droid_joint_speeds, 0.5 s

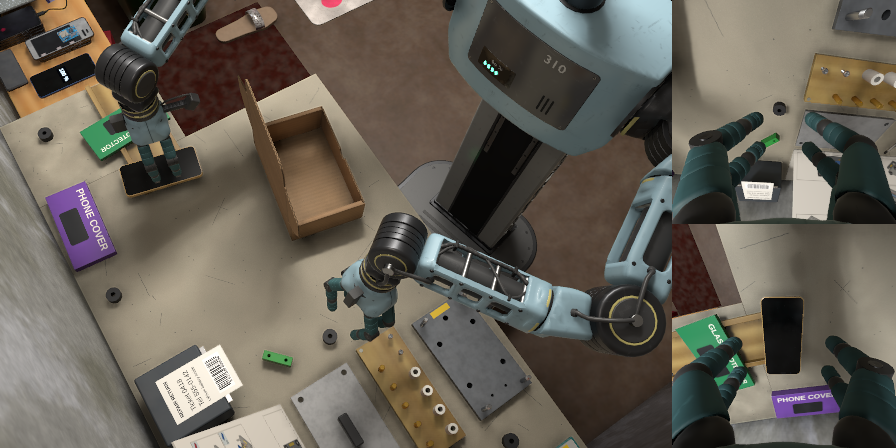R joints 99 55 -114 71 101 -76 -52, 545 -407 100, 0 1 -100, 43 91 0, 86, tips 18 -51 131, 19 51 131, -19 51 131, -19 -51 131. L joints 74 25 -79 95 63 -88 -29, 518 45 110, 25 -3 -97, 12 99 0, 42, tips 19 29 131, 19 -29 131, -19 -29 131, -19 29 131. Torso joints 703. Base. Camera 767 175 1114, -31 -24 -92, -70 71 5

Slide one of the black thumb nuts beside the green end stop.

[0.00, 0.00, 0.00, 0.01, 0.00, 0.00, 0.00, 0.23, 0.000, 0.000, 0.000, 0.000, 0.000, 0.000, 0.000, 0.000, 0.000, 0.000, 0.000, 0.000, -0.15, -0.32, -0.11, -0.72, -0.14, 0.36, -0.28, 0.62, 0.000, 0.000, 0.000, 0.000, 0.000, 0.000, 0.000, 0.000, 0.000, 0.000, 0.000, 0.000, 0.000, 0.000, 0.000, 0.000]
